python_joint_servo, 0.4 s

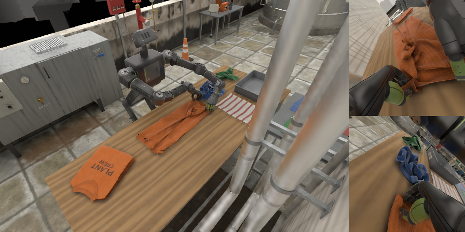R joints 72 -10 -93 78 65 -50 11, 368 251 17, 1 -1 -100, 17 98 0, 24, tips 15 29 123, 21 67 125, 4 68 126, -13 68 122, -28 69 109. L joints 58 41 -55 67 98 -77 -69, 539 237 17, -1 -1 -100, -11 99 -1, 6, tips 17 -42 120, 21 -62 124, 4 -65 124, -13 -64 122, -27 -66 109. Torso joints 379. Base. Camera 1239 -834 1113, -53 50 -68, 71 71 -4
right.servo_j([1.256, -0.167, -1.628, 1.356, 1.143, -0.868, 0.193])
right.gripper.move(0.024)
right.move_thumb(0.015, 0.029, 0.123)
right.move_index(0.021, 0.067, 0.125)
right.move_middle(0.004, 0.068, 0.126)
right.move_ring(-0.013, 0.068, 0.122)
right.move_little(-0.028, 0.069, 0.109)
left.servo_j([1.010, 0.718, -0.958, 1.170, 1.710, -1.343, -1.202])
left.gripper.move(0.006)
left.move_thumb(0.017, -0.042, 0.120)
left.move_index(0.021, -0.062, 0.124)
left.move_middle(0.004, -0.065, 0.124)
left.move_ring(-0.013, -0.064, 0.122)
left.move_little(-0.027, -0.066, 0.109)
torso.move(0.379)
base.move(0.000, 0.000, 0.000)

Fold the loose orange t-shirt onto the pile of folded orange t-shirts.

right.servo_j([1.252, -0.165, -1.632, 1.354, 1.140, -0.865, 0.191])
right.gripper.move(0.000)
right.move_thumb(0.016, 0.048, 0.118)
right.move_index(0.020, 0.057, 0.123)
right.move_middle(0.004, 0.062, 0.124)
right.move_ring(-0.013, 0.063, 0.122)
right.move_little(-0.028, 0.066, 0.109)
left.servo_j([1.010, 0.717, -0.958, 1.168, 1.710, -1.344, -1.204])
left.gripper.move(0.009)
left.move_thumb(0.016, -0.039, 0.122)
left.move_index(0.021, -0.061, 0.125)
left.move_middle(0.004, -0.064, 0.125)
left.move_ring(-0.013, -0.060, 0.122)
left.move_little(-0.027, -0.062, 0.109)
